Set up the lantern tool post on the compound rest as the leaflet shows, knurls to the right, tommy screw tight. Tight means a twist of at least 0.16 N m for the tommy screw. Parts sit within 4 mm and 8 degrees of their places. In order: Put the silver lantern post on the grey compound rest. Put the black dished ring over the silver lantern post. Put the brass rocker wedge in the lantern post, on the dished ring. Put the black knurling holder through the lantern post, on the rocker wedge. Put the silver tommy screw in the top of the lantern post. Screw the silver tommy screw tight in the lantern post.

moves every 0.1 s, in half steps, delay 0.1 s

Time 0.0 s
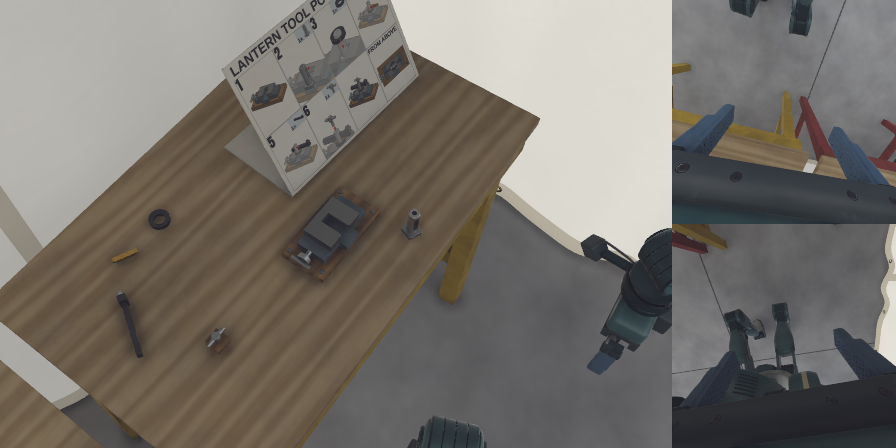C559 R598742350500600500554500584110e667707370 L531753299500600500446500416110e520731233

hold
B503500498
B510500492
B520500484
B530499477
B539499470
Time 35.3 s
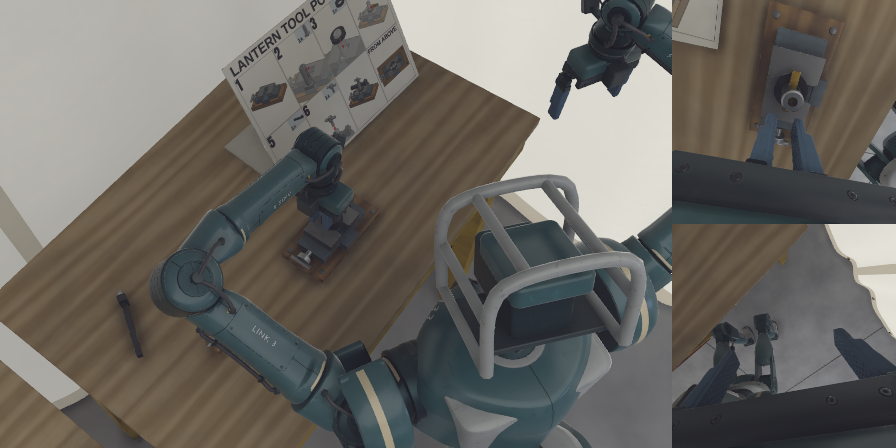C559 R605742454500600500590500543110e661718414 L494785423501600501581500442018e450725361

L499462498
L499480498
hold
hold
hold
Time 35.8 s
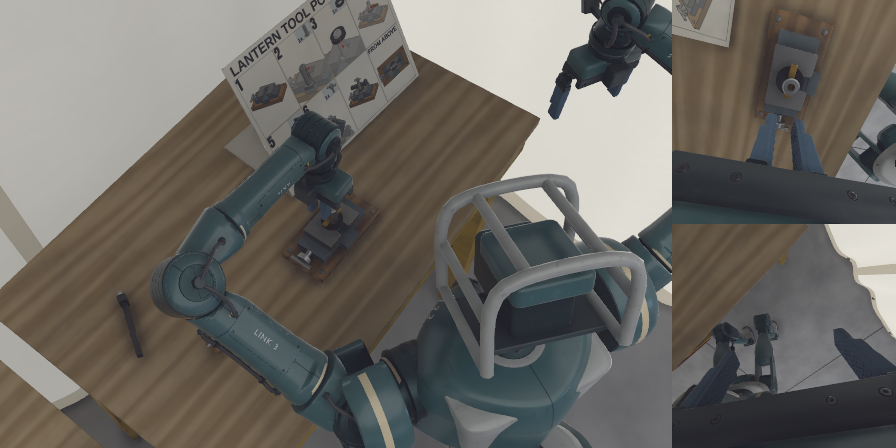C559 R605742454500600500590500543110e661717414 L493776422500600501581500442018e451722359

L488502495500496500522
L474506489500492500500
L450512477500482500500
L425516465500474500500
L404520455500466500500e460528426
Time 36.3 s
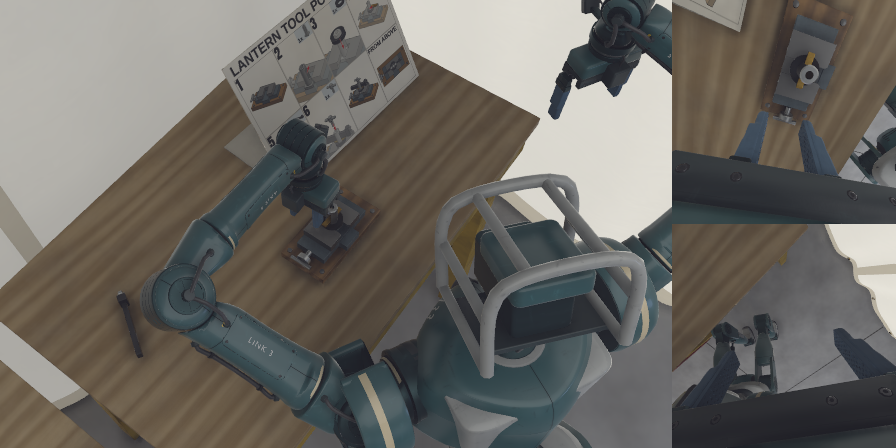C559 R605742454500600500590500543110e661717414 L485778419500600501586500450040e448723355

L389524449498462501500e460536418
L383526446498460501500e462546417
L381526447498460501500e467550422
L380526445498458501500e474550424
L380524445498458501500e481550428
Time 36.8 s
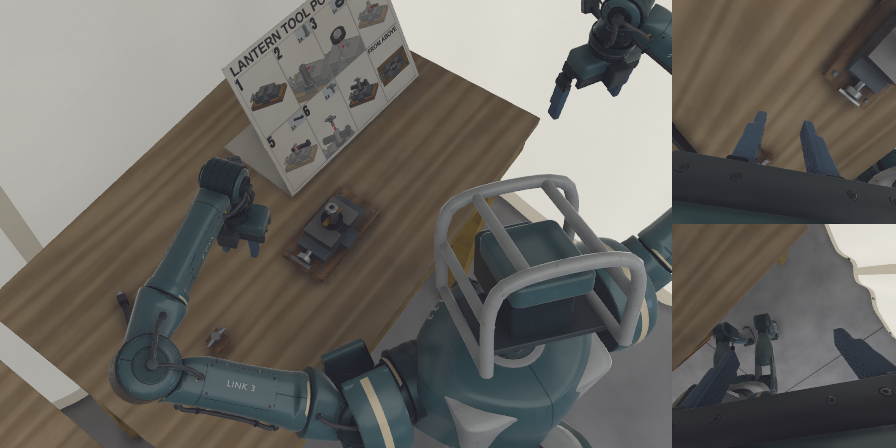C559 R605742454500600500590500543110e661717414 L456785405500600501599500483040e437734334

L381524447500460500500
L381524447500460500500
L381526447499458502500
L383526448497460503500
L397524453498464501500
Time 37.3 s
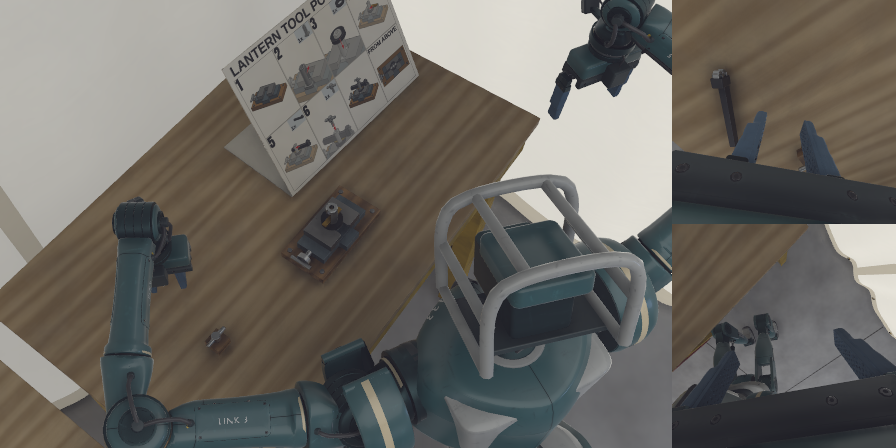C559 R605742454500600500590500543110e661718414 L424791391501600501598499521040e434748318

L414524460498470501500
L440522474499480502500
L467520487499490502500e498518494
L486512496501496502500
hold
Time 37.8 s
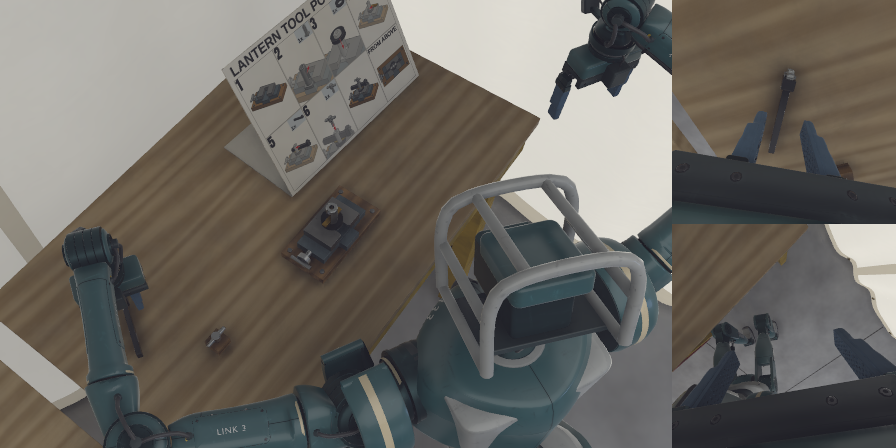C559 R605742454500600500590500543110e661717414 L408797383500600500592500539040e433755313

hold
hold
L496510507500500500485
L492524515
L492542517
L494552514
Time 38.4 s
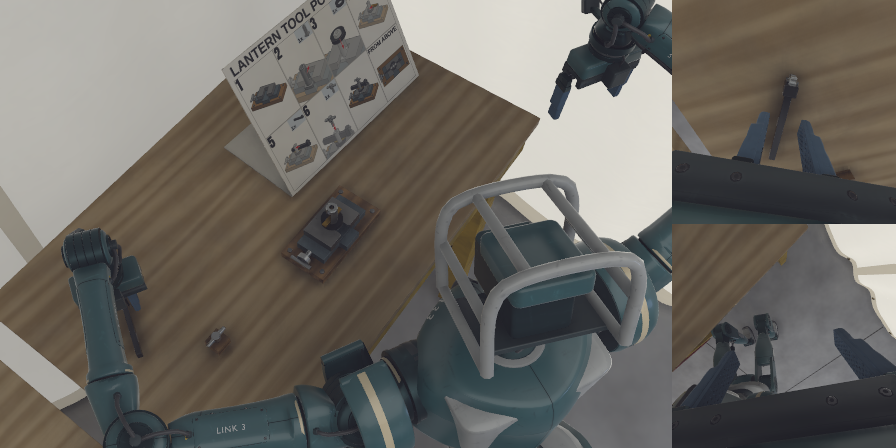C559 R605742454500600500590500543110e661717414 L407800385500600500592500540030e433755315

L496542507
L497526503
L500512500
hold
hold
